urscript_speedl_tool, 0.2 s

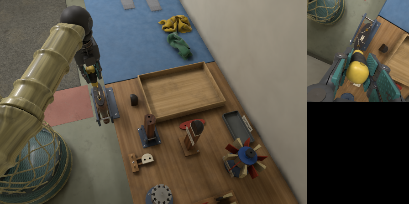R -194 673 539, 1 100 0, 88 -1 47, 31. Base. Camera 983, 4 85 53, 100 -5 0

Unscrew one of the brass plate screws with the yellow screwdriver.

speedl(in_tool([-0.003, 0.004, 0.015, -0.01, -0.01, -1.19]), a=5)
rq_move(254)
set_base([0.000, 0.000, 0.00])
